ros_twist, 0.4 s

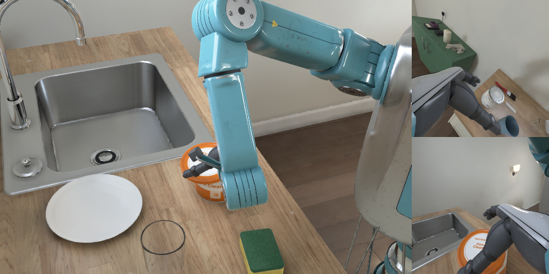R 226 -488 127, -28 -75 -60, -96 17 24, 96, tips 15 -25 116, 21 118 116, 4 119 118. L 516 61 304, -6 -88 -48, -93 -13 35, 96, tips 15 12 123, 21 -106 124, 4 -106 125. Camera 929 -170 755, -72 -33 -61, -42 91 1

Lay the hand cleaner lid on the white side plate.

right_twist: {linear: {x: 0.000, y: 0.000, z: -0.057}, angular: {x: 0.00, y: 0.00, z: 0.00}}
right_gripper: {position: 0.096}
right_thumb: {thumb_x: 0.000, thumb_y: 0.000, thumb_z: 0.000}
right_index: {index_x: 0.000, index_y: 0.000, index_z: 0.000}
right_middle: {middle_x: 0.000, middle_y: 0.000, middle_z: 0.000}
left_twist: {linear: {x: 0.000, y: 0.000, z: 0.000}, angular: {x: 0.00, y: 0.00, z: 0.00}}
left_gripper: {position: 0.096}
left_thumb: {thumb_x: 0.000, thumb_y: 0.000, thumb_z: 0.000}
left_index: {index_x: 0.000, index_y: 0.000, index_z: 0.000}
left_middle: {middle_x: 0.000, middle_y: 0.000, middle_z: 0.000}
